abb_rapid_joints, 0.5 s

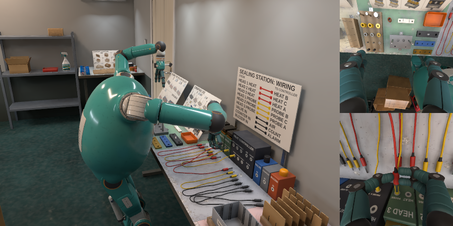R joints 83 42 -72 94 75 -97 -21, 478 -136 63, 2 -22 -97, 1 98 -22, 8, tips 0 -13 129, 12 11 131, -12 12 130. L joints 94 109 -53 124 -59 103 -46, 300 360 337, 0 0 -100, 0 -100 0, 126, tips 0 75 145, 12 -74 147, -12 -74 147. Torso joints 469. Base. Camera -164 -1268 733, 29 89 -34, 95 -31 1
T_ROB_R: MoveAbsJ [83.4,42.0,-72.3,93.8,74.7,-96.6,-20.9], vmax, fine, tool0;
T_ROB_R: g_MoveTo 7.6;
T_ROB_R: Set_thumb [0.0,-13.2,129.4];
T_ROB_R: Set_index [11.5,11.3,130.8];
T_ROB_R: Set_middle [-11.5,11.6,130.3];
T_ROB_L: MoveAbsJ [93.9,109.4,-52.8,124.1,-58.7,102.8,-46.4], vmax, fine, tool0;
T_ROB_L: g_MoveTo 126.1;
T_ROB_L: Set_thumb [0.0,75.1,145.4];
T_ROB_L: Set_index [11.5,-74.0,146.6];
T_ROB_L: Set_middle [-11.5,-74.0,146.6];
Set_torso [468.8];
Set_base [0.0,0.0,0.0];

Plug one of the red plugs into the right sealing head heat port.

T_ROB_R: MoveAbsJ [83.4,35.9,-73.5,85.6,72.0,-94.1,-23.4], vmax, fine, tool0;
T_ROB_R: g_MoveTo 0.0;
T_ROB_R: Set_thumb [0.0,-1.8,122.0];
T_ROB_R: Set_index [11.5,2.3,125.8];
T_ROB_R: Set_middle [-11.5,1.5,125.4];
T_ROB_L: MoveAbsJ [93.8,109.5,-52.9,124.1,-58.7,102.7,-46.5], vmax, fine, tool0;
Set_base [-0.1,0.0,0.0];
